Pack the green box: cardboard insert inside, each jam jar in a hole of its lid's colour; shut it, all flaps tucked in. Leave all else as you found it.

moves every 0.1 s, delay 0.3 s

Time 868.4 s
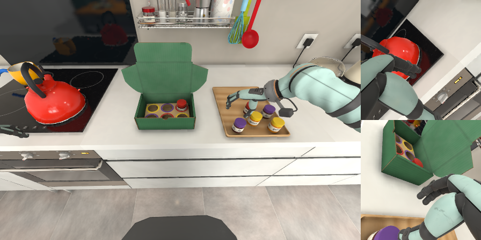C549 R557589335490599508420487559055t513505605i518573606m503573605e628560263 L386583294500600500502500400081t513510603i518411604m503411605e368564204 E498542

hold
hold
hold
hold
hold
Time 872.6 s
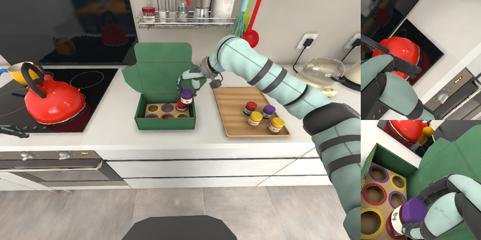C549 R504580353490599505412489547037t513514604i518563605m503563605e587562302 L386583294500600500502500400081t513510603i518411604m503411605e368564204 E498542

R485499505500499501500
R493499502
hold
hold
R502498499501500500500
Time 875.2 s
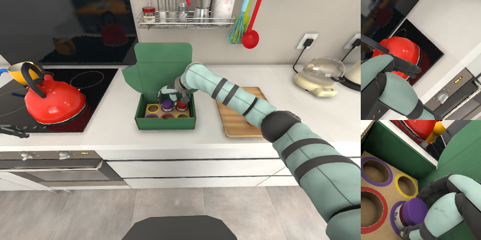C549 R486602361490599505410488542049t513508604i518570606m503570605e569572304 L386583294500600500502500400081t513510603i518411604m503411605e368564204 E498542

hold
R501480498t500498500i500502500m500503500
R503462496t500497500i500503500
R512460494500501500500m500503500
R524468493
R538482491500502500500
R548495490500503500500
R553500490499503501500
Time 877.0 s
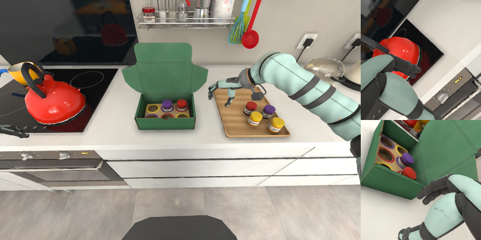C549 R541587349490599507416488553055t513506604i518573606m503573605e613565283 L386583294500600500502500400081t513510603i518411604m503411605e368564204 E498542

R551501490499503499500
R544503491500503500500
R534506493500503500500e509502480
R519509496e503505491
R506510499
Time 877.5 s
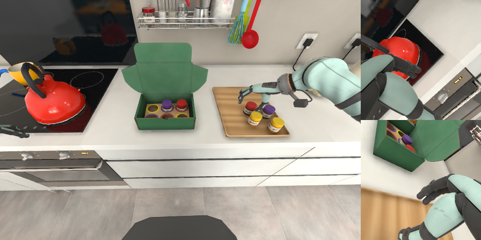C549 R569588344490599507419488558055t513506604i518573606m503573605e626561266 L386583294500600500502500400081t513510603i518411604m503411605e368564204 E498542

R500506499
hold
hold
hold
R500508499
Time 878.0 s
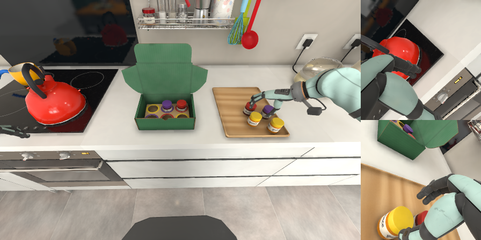C549 R579593343490599507421488560055t513506604i518573606m503573605e629563260 L386583294500600500502500400081t513510603i518411604m503411605e368565204 E498542

R500517499t500503500i500498500m500497500
R501519499t500505500i500496500m500495500
R500516499t500505500i500496500m500495500
R500509499t500505500i500495500m500495500
Rt500504500i500495500m500495500
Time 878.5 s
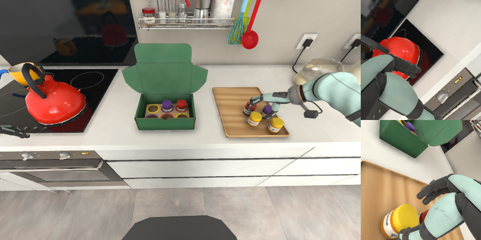C549 R579597342490599507421488560054t513506604i518572606m503573605e629565260 L386583294500600500502500400081t513510603i518411604m503411605e368565204 E498542

Rt500504500i500495500m500496500
Rt500505500
Rt501519497i499489498m500494499
Rt502531491i499481495m500490497
Rt502528491
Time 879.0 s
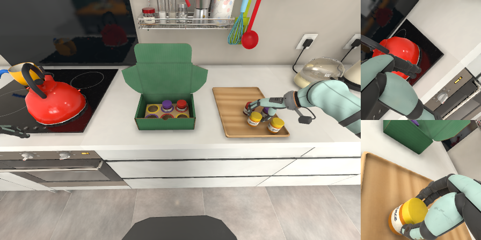C549 R579602342490599507421488560040t513513605i518565606m503565605e628567259 L386583294500600500502500400081t513510603i518411604m503411605e368565204 E498542

Rt502521495i499486497m501493498
R500495499t501513497i499491498m501495498
R500479499
R500461499m500495499
R498454499
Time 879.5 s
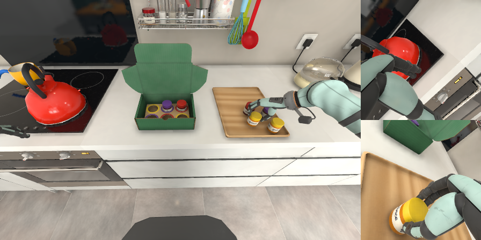C549 R579602342490599507421488560036t513516605i518564605m503564605e628567259 L386583294500600500502500400081t513510603i518411604m503411605e368565204 E498542

R492456500
R475467502
R459479505
R449490507500499500500
R446497507
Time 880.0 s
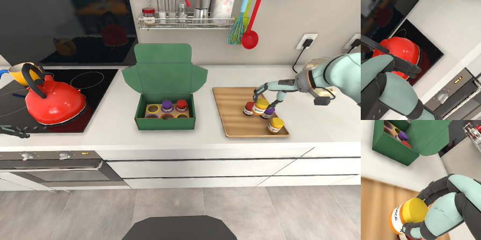C549 R576583343491599507421488560036t513515604i518564605m503564605e628558262 L386583294500600500502500400081t513510603i518411604m503411605e368565204 E498542

R445499506
R445499506
R445499506501499501500
R445499506
R446500507
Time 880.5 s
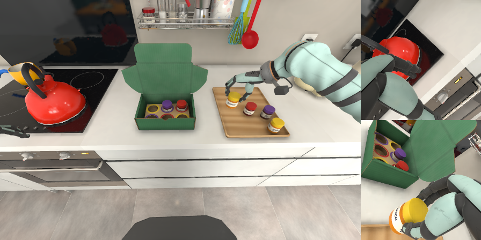C549 R548579347491599507420489559036t513515604i518564605m503564605e619559278 L386583294500600500502500400081t513510603i518411604m503411605e368564204 E498542

R445500507
R445500506
R446499506500499500500
R446499507
R446500507
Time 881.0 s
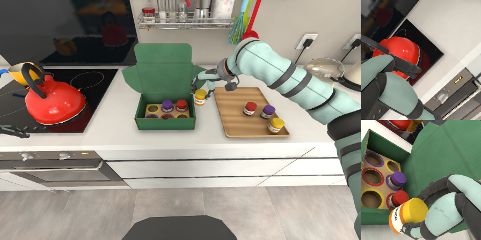C549 R514580352491599507420488559036t513515604i518564605m503564605e596561298 L386583294500600500502500400081t513510603i518411604m503411605e368564204 E498542

R446500506501500501500
R448500506501499501500
R453500506
R461499505
R472499503
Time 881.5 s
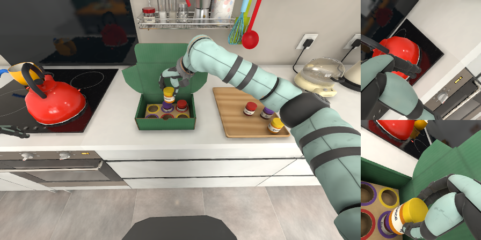C549 R484580356491599507419489557036t513515604i518564605m503564605e570558307 L386584294500600500502500400081t513510603i518411604m503411605e368564204 E498542

R483500502
R492499500
hold
hold
R502499499
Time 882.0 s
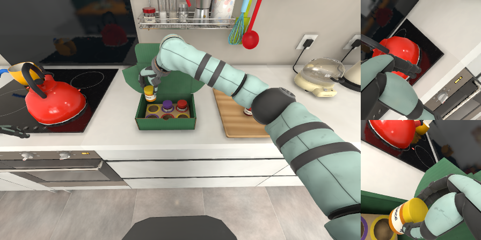C549 R470581358491599507419489557036t513515604i518564605m503564605e557557308 L386584294500600500502500400081t513510603i518411604m503411605e369564204 E498542

hold
hold
hold
R502498499
hold
hold
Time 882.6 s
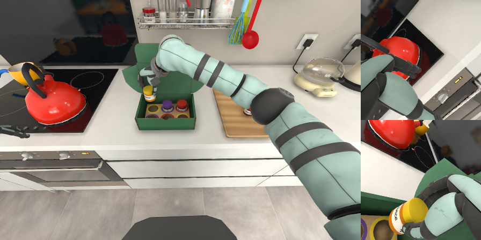C549 R470581358491599507419488557036t513515604i518564605m503564605e557557308 L386584294500600500502500400081t513510603i518411604m503411605e368564204 E498542

hold
R501511501
R501525504
R501530503
R502529501
R502524499
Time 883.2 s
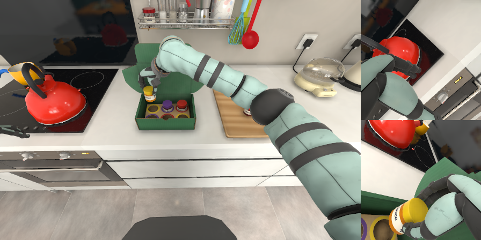C549 R470583359491599507419488557036t513515604i518564605m503564605e557558308 L386584294500600500502500400081t513510603i518411604m503411605e368565204 E498542

R501518498t500514497i500491499
R501514498
R501512499t500511498i500493499m501496499
R501507499t500504500i500498500m500499500
Rt500499500i499500500m500501500
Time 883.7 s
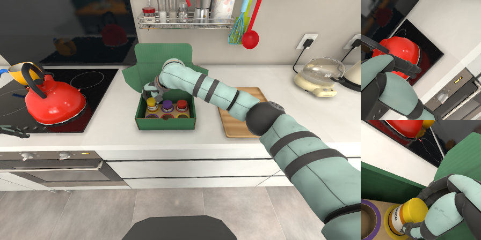C549 R470599360490599507419488557036t513515604i518564605m503564605e556568306 L386583294500600500502500400081t513510603i518411604m503411605e368564204 E498542

R502499499i499501500m500501500
Rt501498500i500502500m500502500
Rt501498500i500502500m500502500
Rt500495500i500505500m500505500
R501498499m500504500
Rt500497500i500502500
hold
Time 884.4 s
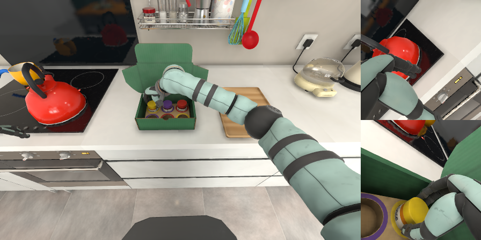C549 R470602360490599507419488557042t513512604i518567605m503567605e556569306 L386584294500600500502500400081t513510603i518411604m503411605e368564204 E498542

hold
hold
R501479498t500497500i500503500m501503500
R503462497
R514461496
R526469496m500501500
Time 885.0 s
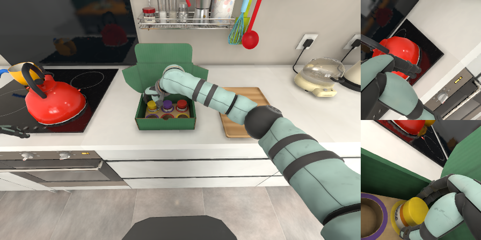C549 R470601360491599507419488557049t513509604i518570605m503571605e556569306 L386584294500600500502500400081t513510603i518411604m503411605e368564204 E498542

R540482498
R551494499
R556500499500501500500
R556501499
R555501498
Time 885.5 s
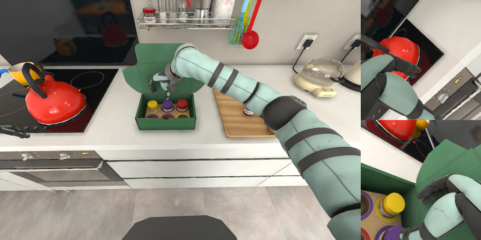C549 R483586359490599508419488557055t513506604i518573605m504573605e567562307 L386584294500600500502500400081t513510603i518411604m503411605e369564204 E498542

R555501498
R556501499
R556502500
R556502499499501500500
R556501499
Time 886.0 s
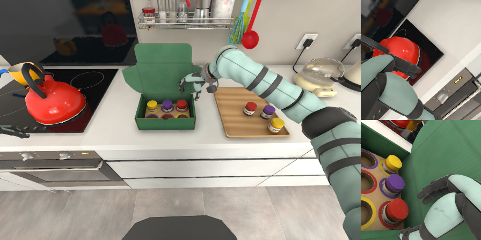C549 R513587359490599508420487558055t513506604i518573605m504573605e591565300 L386584294500600500502500400081t513510603i518411604m503411605e368565204 E498542

R555500499
R554500499
R554500499
R555500499500501499500
R555501499
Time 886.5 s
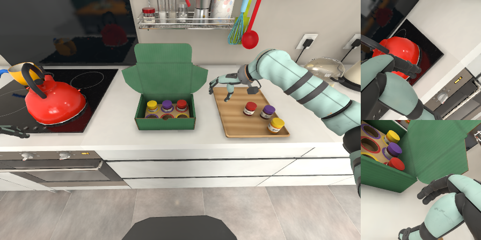C549 R543588358490599507420487559055t513506604i518573605m504573605e609565288 L386583294500600500502500400081t513510603i518411604m503411605e368565204 E498542

R553501499
R545503499
R535505499500501500500
R520508499
R507510499
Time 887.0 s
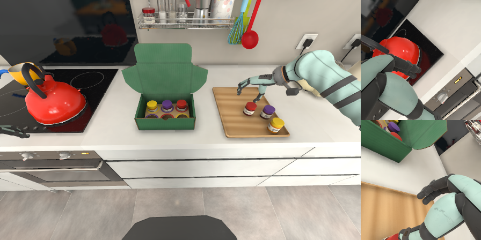C549 R572589358490599508420488559055t513506604i518573605m504573605e619563277 L386583294500600500502500400081t513510603i518411604m503411605e368565204 E498542

R500506499
R499501499
hold
hold
hold
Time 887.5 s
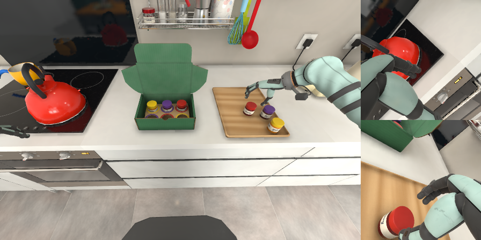C549 R580593358490599508421488560055t513506604i518573605m504573605e621565273 L386583294500600500502500400081t513510603i518411604m503411605e368565204 E498542

hold
R499499499
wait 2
R500498499
hold
R500500499
R501508499
R501515499t500503500i500497500m500497500
R501517500t500506500i500495500m500495500
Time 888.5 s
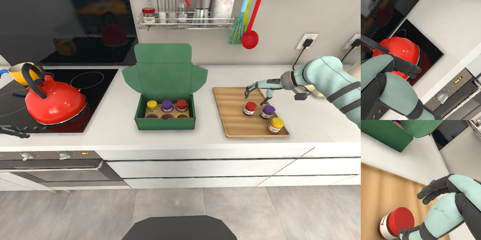C549 R579593358491599508421488560055t513506604i518573605m504573605e621565274 L386583294500600500502500400081t513510603i518411604m503411605e368565204 E498542

R500516499m500495500
R500509499t500505500i500495500m500495500
Rt500504500i500495500m500495500
Ri500498500m500499500
Rt501517497i500490498m500496499
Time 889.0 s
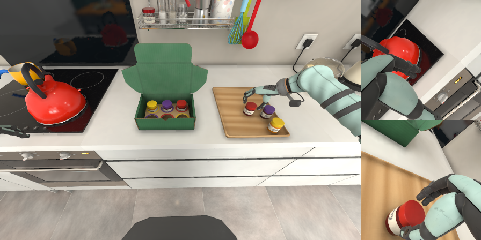C549 R579601358490599507421488560046t513510604i518569605m504569605e621569273 L386583294500600500502500400081t513510603i518411604m503411605e368565204 E498542

R500499499t503531491i500481495m500491497
Rt503534488i499478494m500489497
Rt503531490m500489497
Rt502525493i499482496m500490498
R500495499t502518496i500487498m500493499
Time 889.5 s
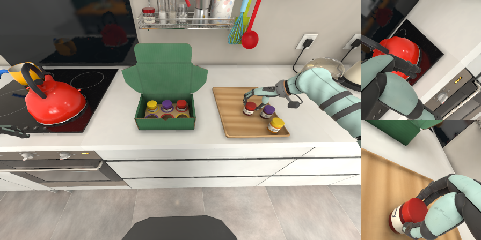C549 R579602358491599508421488560036t513516604i518564605m504565605e620569273 L386583294500600500502500400081t513510603i518411604m503411605e368565204 E498542

R500480499t501518496
R500463499t501517496
R498455498i499488498m501494499
R493456497
R478466496t501517497
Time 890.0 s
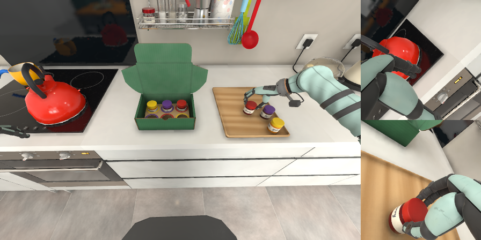C549 R579599358491599507421488560036t513516604i518564605m503564605e621567273 L386583294500600500502500400081t513510603i518411604m503411605e368565204 E498542

R463478494
R453489492
R449496491
R447499491
R447499491
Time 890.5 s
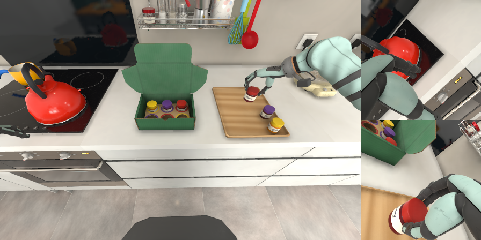C549 R570580357491599508421488560036t513515605i518564605m503564605e620559277 L386583294500600500502500400081t513510603i518411604m503411605e368565204 E498542

R448499491
R448499491
R448500491
R448500491t501517496i500489498e471505523
R448499491
